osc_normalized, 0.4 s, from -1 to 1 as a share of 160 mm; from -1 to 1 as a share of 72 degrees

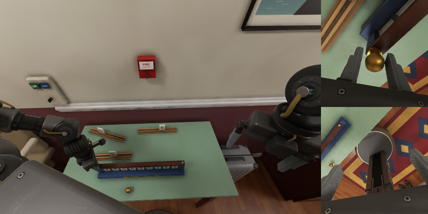R 362 -151 494, 0 0 -100, -18 -98 0, 110. L 263 437 126, 0 0 -100, -62 -78 0, 37. Head 20 45. Camera 146 28 814, 66 24 -71, 34 -94 0

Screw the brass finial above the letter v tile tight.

[0.000, 0.000, 0.000, 0.000, 0.000, 0.000, -1.00, -0.001, 0.002, -0.004, -0.002, 0.000, 0.553, 1.00, 0.000, 0.000]
